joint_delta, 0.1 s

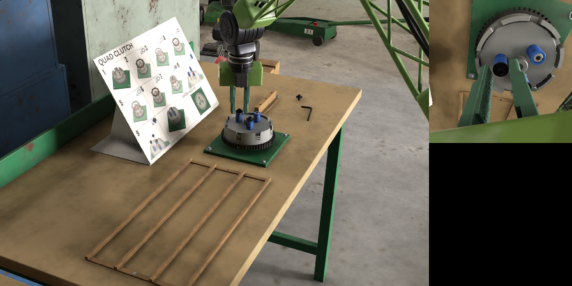R joints -1 44 88 0 48 30, 944 19 93, 0 0 -100, -47 -88 0, 24. Torso joints 578. Base. Camera -248 809 765, 76 -45 -47, -51 -86 1

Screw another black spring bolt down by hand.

R501508482500511484500 B500500500
